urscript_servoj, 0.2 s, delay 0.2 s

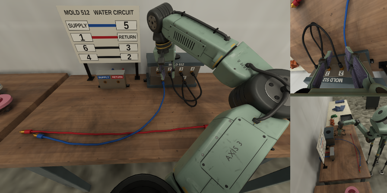R joints 62 117 -69 93 101 -110 55, 716 -137 159, 14 -27 -95, 37 91 -20, 36. Torso joints 557. Base. Head -2 40. Camera 241 -3 416, 76 -3 -64, -4 -100 0
servoj([1.0882, 2.0437, -1.2107, 1.6173, 1.7581, -1.9191, 0.9555])
rq_move(178)
set_torso([0.557])
set_base([0.000, 0.000, 0.0000])
set_head([-0.0358, 0.6998])

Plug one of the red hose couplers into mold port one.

servoj([1.2392, 2.0560, -1.1506, 1.7098, 1.8567, -1.9560, 1.2482])
set_base([0.000, 0.000, 0.0001])
